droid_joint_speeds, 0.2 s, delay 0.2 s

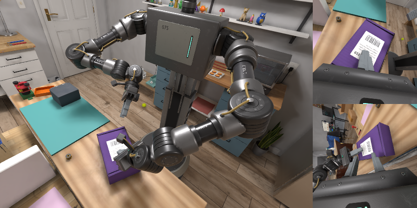R joints 65 27 -103 135 -5 -89 -20, 458 -46 1035, 78 31 -54, -30 -58 -76, 39. L joints 80 23 -107 72 -34 32 -131, 579 45 961, -13 -72 -68, -98 18 -1, 0. Torso joints 843. Base. Camera 816 311 1510, -68 -37 -63, -54 83 9

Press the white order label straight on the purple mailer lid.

[0.01, -0.01, 0.03, 0.01, -0.21, -0.03, 0.17, 0.09, 0.00, 0.00, 0.00, 0.01, 0.00, -0.01, 0.01, 1.00, -0.002, 0.000, 0.000, 0.00]
